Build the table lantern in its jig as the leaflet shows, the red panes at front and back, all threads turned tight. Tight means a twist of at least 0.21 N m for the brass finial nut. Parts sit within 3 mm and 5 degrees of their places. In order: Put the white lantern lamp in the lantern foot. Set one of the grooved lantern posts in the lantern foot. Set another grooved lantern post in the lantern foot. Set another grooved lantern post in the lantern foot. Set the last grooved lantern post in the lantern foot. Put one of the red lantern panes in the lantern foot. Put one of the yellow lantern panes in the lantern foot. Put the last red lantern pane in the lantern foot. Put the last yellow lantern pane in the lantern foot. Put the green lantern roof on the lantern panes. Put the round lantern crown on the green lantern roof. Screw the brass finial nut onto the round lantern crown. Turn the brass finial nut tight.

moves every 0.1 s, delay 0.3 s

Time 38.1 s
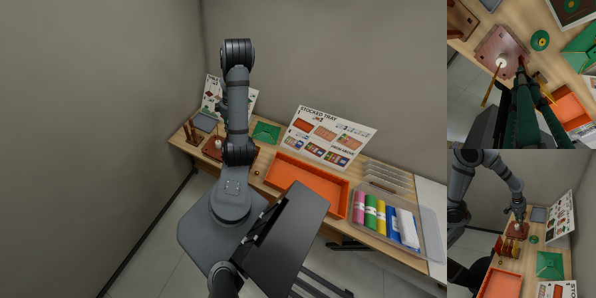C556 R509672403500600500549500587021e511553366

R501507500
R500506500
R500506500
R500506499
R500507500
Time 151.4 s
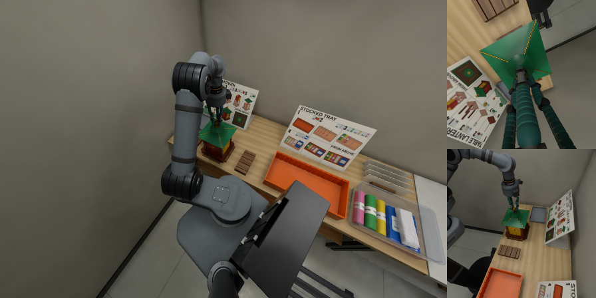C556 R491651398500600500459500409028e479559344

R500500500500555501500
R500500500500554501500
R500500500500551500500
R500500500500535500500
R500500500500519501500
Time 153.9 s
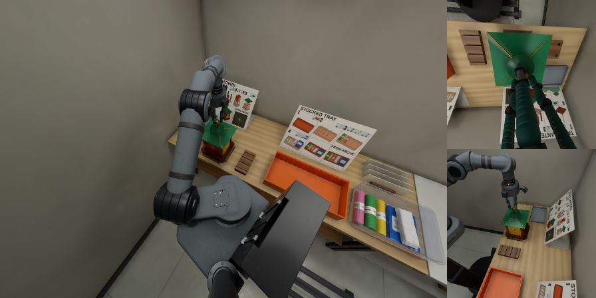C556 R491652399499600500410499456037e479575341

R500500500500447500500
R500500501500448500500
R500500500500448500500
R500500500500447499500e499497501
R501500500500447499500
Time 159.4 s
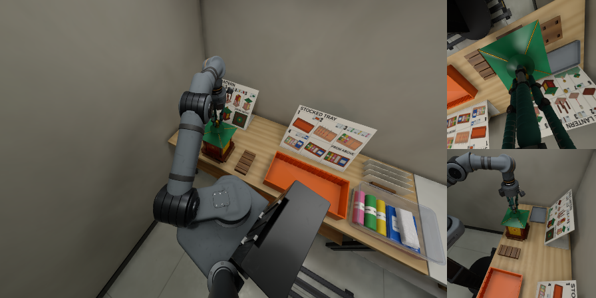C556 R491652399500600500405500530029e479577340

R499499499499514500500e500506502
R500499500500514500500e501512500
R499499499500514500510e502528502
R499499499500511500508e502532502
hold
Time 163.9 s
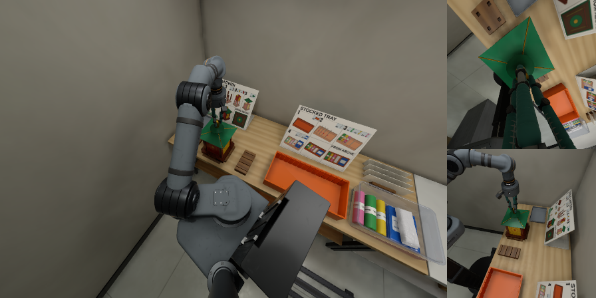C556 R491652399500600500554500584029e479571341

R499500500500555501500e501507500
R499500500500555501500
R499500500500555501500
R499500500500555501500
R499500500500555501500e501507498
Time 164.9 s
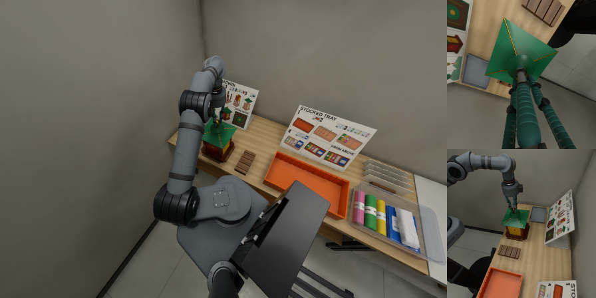C556 R491652399500600500548500412029e479577341

R499500499500555501500
R499500499500555501500e502508501
R499500499500555501500
R499500499500555501500
R499500499500555501500
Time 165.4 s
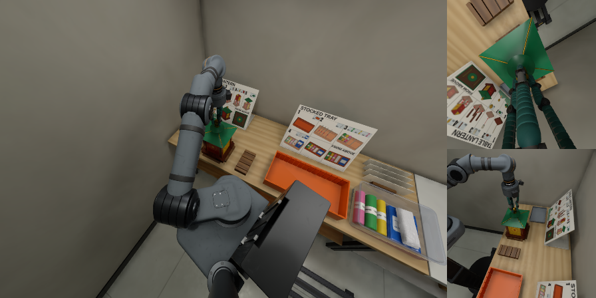C556 R491652399500600500449500414029e480581341

R499500499499555501500e501511501
R499500499499555501500
R499500499500555501500
R499500499500554501500
R499500499500551501510e501510502
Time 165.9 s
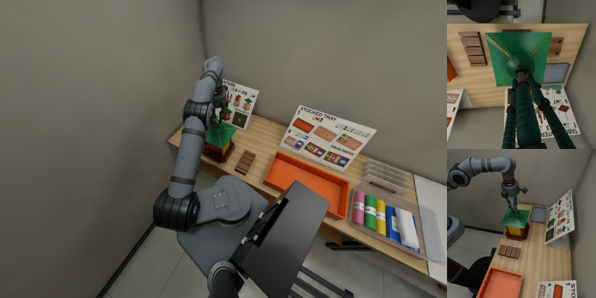C556 R491652399500600500400500500029e480586341

R499500499499534500508e500512504
R499500499499511500500
R501500500500482500500
R501501500500460500500e500496498
R501499500500449500500
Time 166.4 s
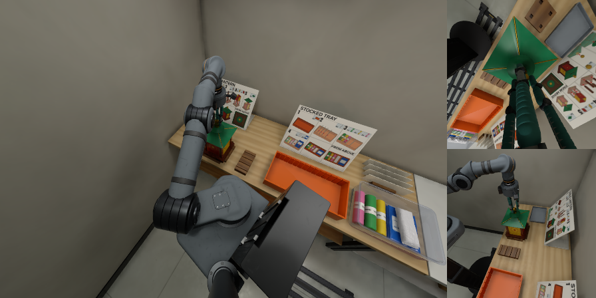C556 R491652399500600500423500564037e480591342

R500500500500447500500
R500499501501448500500
R500500500501448500500
R500500500500448499500
R500500500500447499500e499495501
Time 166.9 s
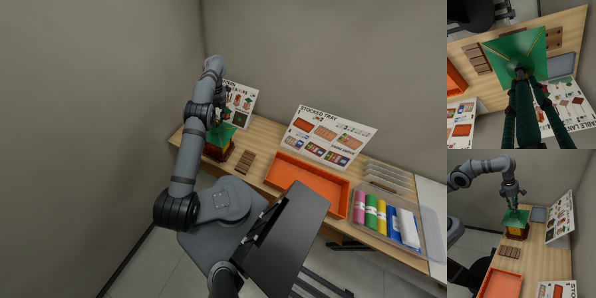C556 R491651398500600500402500482037e480585341

R500500501500447500500
R501500501501448500500
R501500500501448500500
R500499500500448500500
R499500500500448500500e499494499
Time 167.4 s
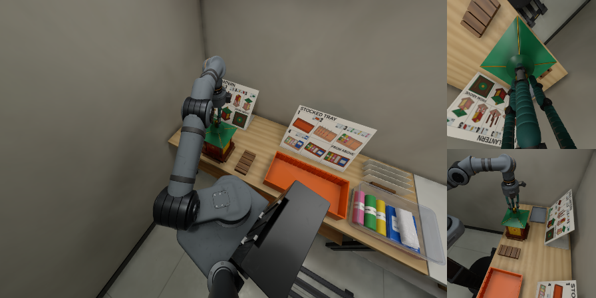C556 R491652399500600500461500408037e480582341

R500500500500448499500
R500500499500448499500
R500499500500448500500
R500500500500448500500e500497499
R500500501500448500500
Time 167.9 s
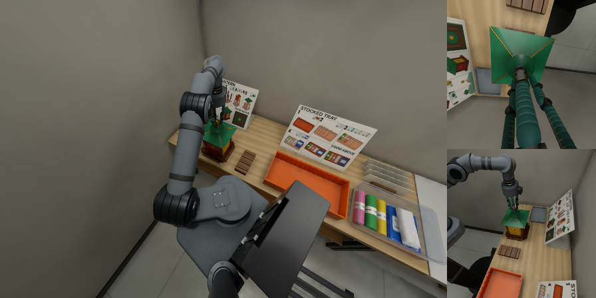C556 R491651398500600500555500416037e479577341

R500500500500448500500
R500500500500447500500
R501500500500447500500
R500499500500448500500e500497500
R500500500500448500500
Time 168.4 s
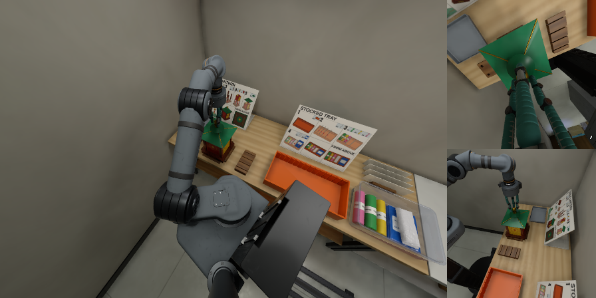C556 R491652399500600500600500499037e479574341

R500501500500448499500
R500500500500448499500
R500500500500448500500e500496500
R500500500500448500500
R500500500500451500500
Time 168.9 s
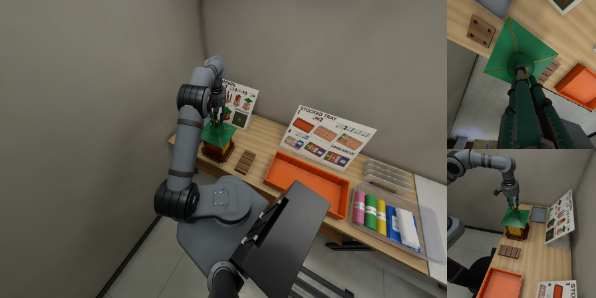C556 R491652399500600500556500583037e479571341

R500500500500469500500
hold
hold
R500499500
hold
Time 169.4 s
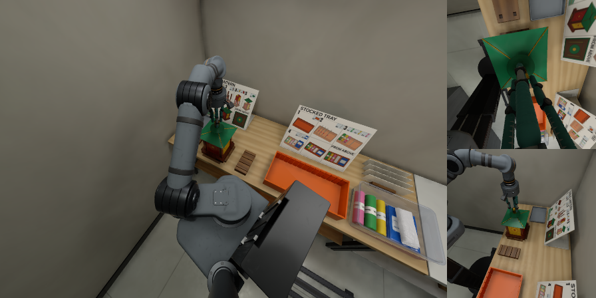C556 R491652398500600500492500600037e479570342

hold
R500501500500508500488
R500501500500518500500e500505498
R500500500500533500500
R500500500500547500500
R500501500500553500500
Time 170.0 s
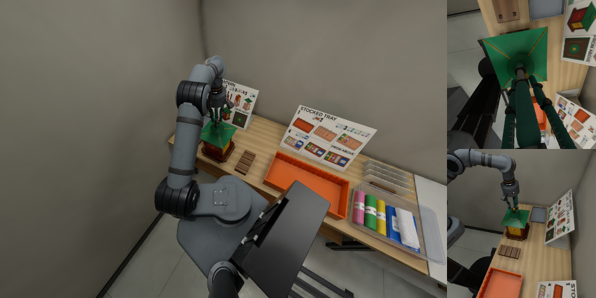C556 R491652398500600500501500600037e479570342

R500501500500554501500e501506498
R499500500500554501500
R499500500500555501500
R499500500500555501495e501507498
R499500500500554501500
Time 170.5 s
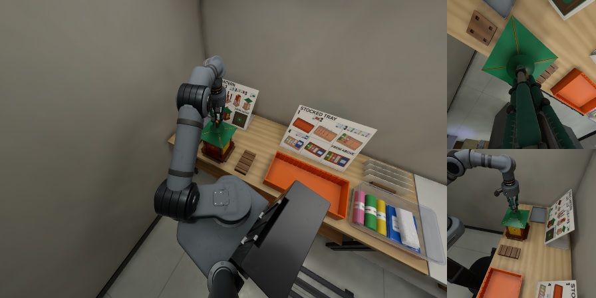C556 R491652399500600500579500561029e479572341

R500500500500554501500
R500500500500555501500
R499500500500555501500e501506500
R499500499500554501500
R499500499500554501500e501508499
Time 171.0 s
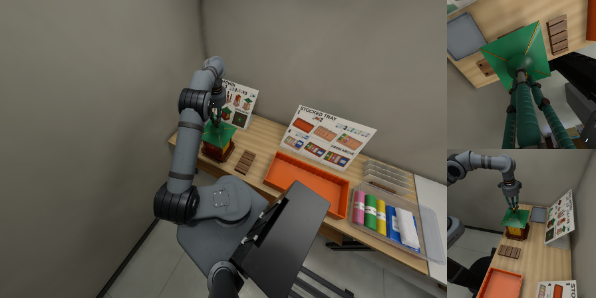C556 R491652399500600500593500464029e479575341

R499500499500555501500
R499500499500555501500
R499500499500555501500e502508502
R499500499500554501500
R499500499500554501500
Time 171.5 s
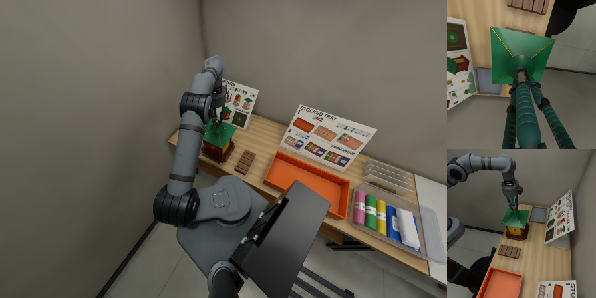C556 R491652399500600500518500402029e479579341

R499500499500555501500
R499500499499555501500e501510501
R499500499499554501500
R499500499500554501500
R499500499500555500500
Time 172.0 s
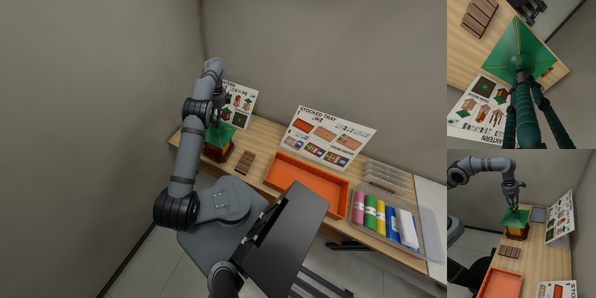C556 R491653399500600500425500434029e480584341

R499500499499555500500e500513504
R499500499499555501500
R499500499500551501510
R499500499500533501508
R499500499500511500500
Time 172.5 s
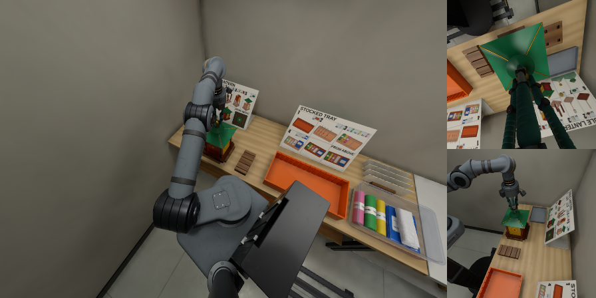C556 R491653399500600500405500530029e480590342

R501500500500483500500
R501500501500459500500
R501500501500449500500
R500499500500447499500
R500500500501447499500e499492498
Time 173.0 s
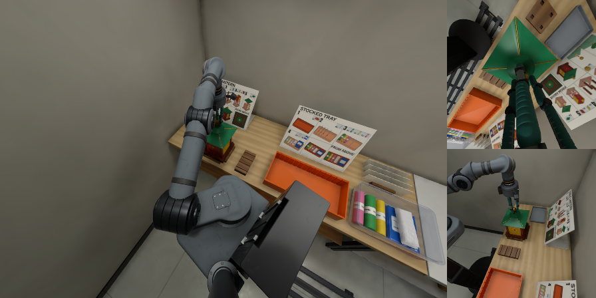C556 R491653398500600500413500548037e481590342

R500500500501448500500
R500499500500448500500
R500499500500448499500
R500500501500448499500e498494498
R500500500500448500500
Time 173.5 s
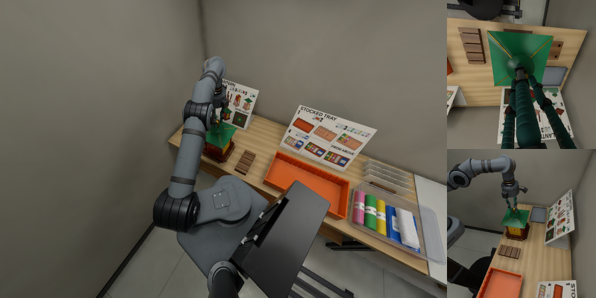C556 R491652399500600500411500454037e480583341

R500500500500447500500
R500500500500447500500
R500500500500448500500e500496499
R500500500501448500500
R500500500500448500500
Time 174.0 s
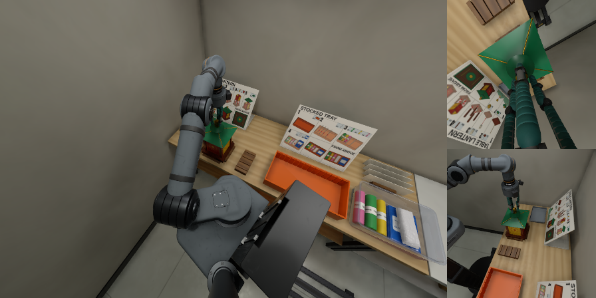C556 R491652398500600500490500400037e479579341

R501500500500448500500
R500500501500448500500
R500500500500448500500e500496501
R500499500500447499500
R501499500501447499500
